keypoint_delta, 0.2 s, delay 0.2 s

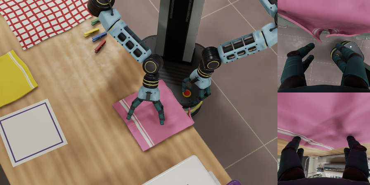R 65 1627 810, -10 79 -61, 99 0 -16, 112, tips 19 -66 131, 19 66 131, -19 66 131, -19 -66 131. L 265 1665 941, -19 97 -15, -63 0 77, 52, tips 19 38 133, 19 -31 134, -19 -36 133, -19 35 133. Camera 1653, 2 87 49, 100 -2 0

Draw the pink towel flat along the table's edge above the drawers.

R499501499t500500500i500497501 L509474506482500522518500477t500511498i500483498m500487498r500514498
